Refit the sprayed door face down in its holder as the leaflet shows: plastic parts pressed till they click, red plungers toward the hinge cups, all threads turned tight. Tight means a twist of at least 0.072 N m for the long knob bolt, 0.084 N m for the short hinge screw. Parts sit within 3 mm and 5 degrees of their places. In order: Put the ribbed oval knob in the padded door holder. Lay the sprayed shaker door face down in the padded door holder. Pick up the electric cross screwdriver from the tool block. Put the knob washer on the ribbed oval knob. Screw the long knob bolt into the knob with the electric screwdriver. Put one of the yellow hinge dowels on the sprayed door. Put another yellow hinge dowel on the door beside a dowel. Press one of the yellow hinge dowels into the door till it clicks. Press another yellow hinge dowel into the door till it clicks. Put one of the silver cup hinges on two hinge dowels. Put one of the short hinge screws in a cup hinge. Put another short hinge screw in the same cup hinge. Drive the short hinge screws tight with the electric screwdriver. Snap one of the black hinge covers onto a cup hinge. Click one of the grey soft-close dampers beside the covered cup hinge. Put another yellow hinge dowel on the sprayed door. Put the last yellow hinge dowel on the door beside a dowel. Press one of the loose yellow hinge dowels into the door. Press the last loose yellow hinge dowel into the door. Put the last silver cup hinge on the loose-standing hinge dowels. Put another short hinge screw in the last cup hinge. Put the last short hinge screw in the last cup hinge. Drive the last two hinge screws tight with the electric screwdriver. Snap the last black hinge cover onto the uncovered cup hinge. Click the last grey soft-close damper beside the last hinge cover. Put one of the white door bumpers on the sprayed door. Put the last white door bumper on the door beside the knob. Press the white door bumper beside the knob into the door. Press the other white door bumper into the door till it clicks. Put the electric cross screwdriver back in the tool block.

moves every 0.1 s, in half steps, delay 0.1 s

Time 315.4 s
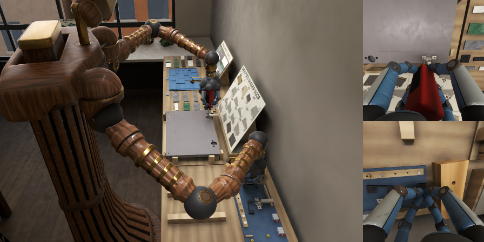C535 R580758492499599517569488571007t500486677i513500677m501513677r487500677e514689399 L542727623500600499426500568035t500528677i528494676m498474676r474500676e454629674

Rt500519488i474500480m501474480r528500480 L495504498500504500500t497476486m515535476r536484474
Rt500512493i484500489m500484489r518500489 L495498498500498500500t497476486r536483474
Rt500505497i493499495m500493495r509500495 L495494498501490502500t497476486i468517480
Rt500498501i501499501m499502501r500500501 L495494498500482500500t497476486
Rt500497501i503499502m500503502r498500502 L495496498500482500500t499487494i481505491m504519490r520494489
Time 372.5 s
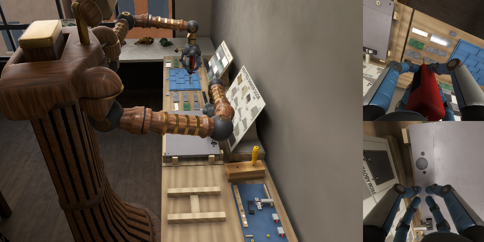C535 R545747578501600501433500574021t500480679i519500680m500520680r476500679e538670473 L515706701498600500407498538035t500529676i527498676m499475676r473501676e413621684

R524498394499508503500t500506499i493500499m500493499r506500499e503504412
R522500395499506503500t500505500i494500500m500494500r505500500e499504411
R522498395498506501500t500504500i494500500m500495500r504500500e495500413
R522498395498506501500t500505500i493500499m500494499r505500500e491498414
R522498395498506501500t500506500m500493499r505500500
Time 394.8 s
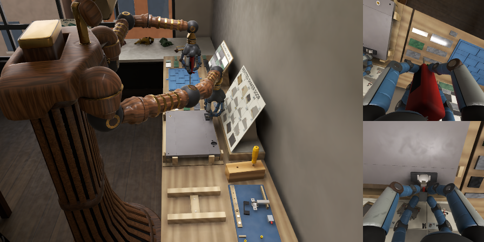C535 R551751630500600500563500578029t500474678i524503678m503523677r476493677e507667535 L515706701498600500407498538035t500530676i527498676m499475676r473501676e413620684

Rt500494499i506499500m499506500r494502500
Rt500493499i507498500m498507501r491505501
Rt500494500i506498501m498507502r491507502
Rt500498501i504498501m498505502r495504502
Rr499502501
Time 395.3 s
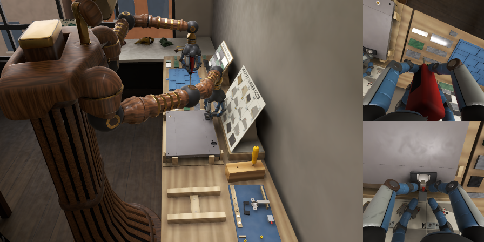C535 R551751630500600500563500578045t500466678i532501678m501531678r466499678e507667535 L515706701498600500407498538035t500530676i527498676m499475676r473501676e413620684

hold
R495494493
R495478493m500501500
R495458491
R489444481e528480482
R484440465e544480457
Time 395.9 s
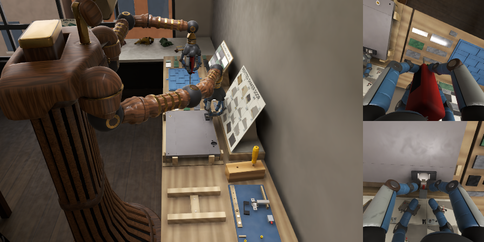C535 R551747629501600500563499578047t500466679i533500678m500533679r466500679e509665532 L515706701498600500407498538035t500530676i527498676m499475676r473501676e413620684

R481450452
R476464445
R479476452
R484484467
R490492482 Lt499477487i467500479m501532480r533502479
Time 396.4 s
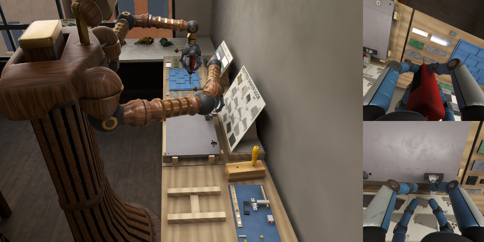C535 R546735618502600501563498578047t500467679i533500678m500533679r466500679e523665515 L515706701498600500407498538035t500530676i527498676m499475676r473501676e413621684

hold
hold
hold
hold
hold
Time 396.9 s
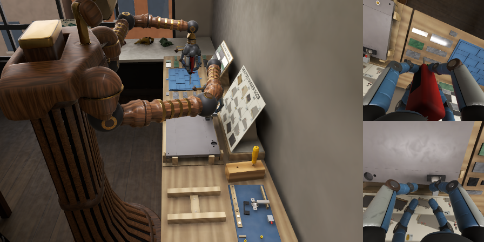C535 R545735617500600500563500578047t500467679i533500678m500533679r466500679e524665513 L515706701498600500407498538035t500530676i527498676m499475676r473501676e413621684

R499498498
hold
R499498498
hold
hold
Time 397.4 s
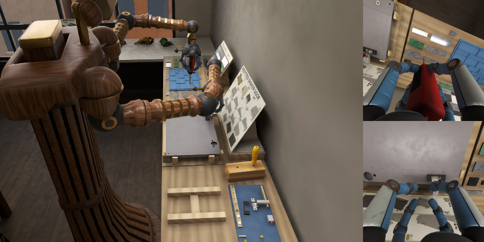C535 R546735617500600500563500578047t500467679i533500678m500533679r466500679e524665514 L515706701498600500407498538035t500530676i527498676m499475676r473501676e413621684

R497498497
Rt500496502i507500503m500504502r495500502
Rt500478506i525500506m500522506r475500506
Rt500455506i575500500m500549506r426500500
Rt500440500i597500482m500563499r404500482
Rt500452495i578500474m500553494r422500474
Rt500471494i540500477
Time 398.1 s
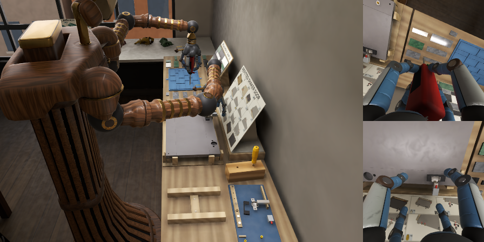C535 R546735617500600500563500578140t500420686i604500682m500579686r397500682e524665514 L515706701498600500407498538035t500530676i527498676m499475676r473501676e413621684

Rt500486496r484500487
Ri508500493
hold
Rt500501500i507500494 Lt499478488i467502479r533500479
R499490496i503500497
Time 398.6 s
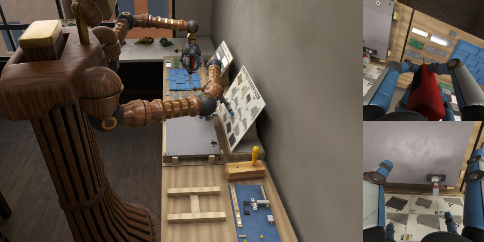C535 R546735617500600500563500578195t500389679i641500662m500609679r355500658e524665514 L515706701498600500407498538035t500530676i527498676m499475676r473501676e413621684

R499478496i505500496
R498466494i502500498
R497456491 Lt499477487i467501479m501531480
R498462477t500506500m500495500
R499480454t500511500m500489500e520496466
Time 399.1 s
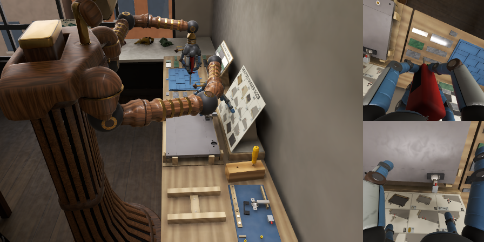C535 R546729616501600500563500578195t500390679i645500658m500609679r354500657e525662513 L515706701498600500407498538035t500530676i527498676m499475676r473501676e413621684

R500498434500498500500t500511499m500489499e528504446
R502506427t500509499m500490499e526516440
R499508426499498503500t500506500m500490500e520522442
R498510429t500505500m500488500e516520443
R498512429498498501500t500506500m500488500
